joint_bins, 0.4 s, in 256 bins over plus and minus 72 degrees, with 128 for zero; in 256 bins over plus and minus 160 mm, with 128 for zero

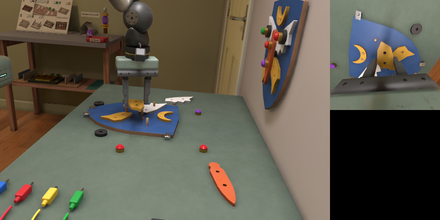R joints -22 45 -24 98 25 42 55, 583 50 66, 0 0 -100, -93 -36 0, 46. Torso joints 476. Camera 727 -701 332, -7 93 -36, 99 10 6

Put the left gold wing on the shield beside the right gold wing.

117 123 134 140 123 119 121 102 128
